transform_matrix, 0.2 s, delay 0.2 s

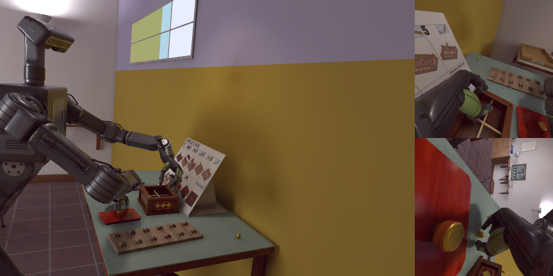R 328 151 16, 32 63 -71, -89 45 0, 17, tips 15 24 124, 15 69 125, 6 43 75, -10 40 66, -21 39 60. L 513 119 118, -38 -60 -70, -83 56 -3, 34, tips 15 -22 125, 23 -71 126, 6 -71 126, -10 -40 66, -22 -39 60. Base. Camera 389 -1193 535, 21 97 -15, 98 -20 10
right matrix: -0.318 -0.893 0.319 0.328 -0.631 0.451 0.631 0.151 -0.707 -0.001 -0.707 0.016; gripper: 0.017; thumb: 0.015 0.024 0.124; index: 0.015 0.069 0.125; middle: 0.006 0.043 0.075; ring: -0.010 0.040 0.066; little: -0.021 0.039 0.060
left matrix: -0.409 -0.829 -0.382 0.513 -0.568 0.559 -0.604 0.119 0.714 -0.030 -0.700 0.118; gripper: 0.034; thumb: 0.015 -0.022 0.125; index: 0.023 -0.071 0.126; middle: 0.006 -0.071 0.126; ring: -0.010 -0.040 0.066; little: -0.022 -0.039 0.060
base: 0.000 0.000 0.000

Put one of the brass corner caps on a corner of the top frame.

right matrix: -0.319 -0.892 0.320 0.328 -0.631 0.451 0.631 0.150 -0.707 -0.001 -0.707 0.016; gripper: 0.010; thumb: 0.015 0.029 0.124; index: 0.015 0.065 0.125; middle: 0.006 0.043 0.074
left thumb: 0.015 -0.021 0.124; index: 0.023 -0.071 0.125; middle: 0.005 -0.071 0.126; little: -0.021 -0.039 0.060
